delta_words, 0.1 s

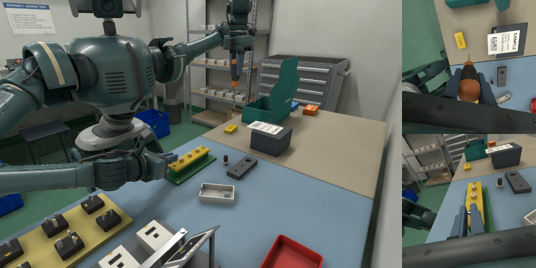R -90 339 547, 50 32 80, 84 1 -53, 8. L 128 143 827, -1 100 -1, 49 0 -87, 29. Base. Camera 413, 0 43 90, 100 1 0

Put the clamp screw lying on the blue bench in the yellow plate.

R down 1 near 1 close 7 L right 0 close 29 B500500500
